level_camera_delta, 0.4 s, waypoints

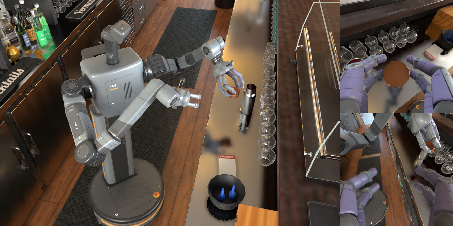R 63 1038 1220, 34 63 70, 90 0 -43, 96, tips 22 -57 176, 22 58 176, -22 58 176, -22 -57 176. L 336 1087 1335, 51 68 -52, -71 0 -70, 48, tips 22 34 176, 22 -34 176, -22 -40 177, -22 40 177. Camera 1324, -1 68 73, 100 2 0

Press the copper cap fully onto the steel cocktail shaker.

R500500500500500500501i500500500m500500500r500500500 L545496587501488500501t500500500i500500500m500525493r500473493
